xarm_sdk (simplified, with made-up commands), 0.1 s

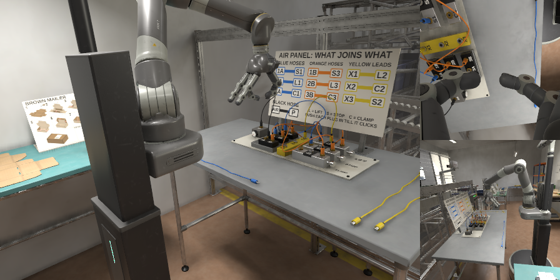R 526 -3 269, 0 0 -100, -96 29 0, 26, tips 0 -26 157, 30 123 158, 0 24 160, -30 125 157. Base. Camera -375 -801 521, 58 75 -32, 77 -63 -8
arm.set_servo_cartesian([526.0, -3.4, 268.8, -179.8, 0.1, -107.0])
arm.set_gripper_position(148)
arm.move_thumb(0.0, -25.8, 157.5)
arm.move_index(30.3, 123.4, 158.2)
arm.move_middle(0.0, 23.9, 160.2)
arm.move_ring(-30.3, 124.7, 157.0)
base.move(0.0, 0.0, 0.0)

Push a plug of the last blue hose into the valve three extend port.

arm.set_servo_cartesian([505.9, 44.1, 260.9, -180.3, 0.0, -105.2])
arm.set_gripper_position(147)
arm.move_thumb(0.0, -25.7, 157.5)
arm.move_index(30.3, 125.1, 156.6)
arm.move_middle(0.0, 24.0, 160.1)
arm.move_ring(-30.3, 124.5, 157.1)
